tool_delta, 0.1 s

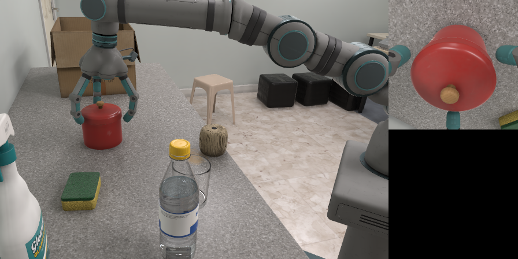R -239 356 827, -13 99 1, 41 6 -91, 120, tips 0 -70 179, 60 35 179, -60 35 179. Camera 448, 2 44 90, 100 -4 0

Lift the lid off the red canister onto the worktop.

R500500501500500500498t500500500i499499500m501499500
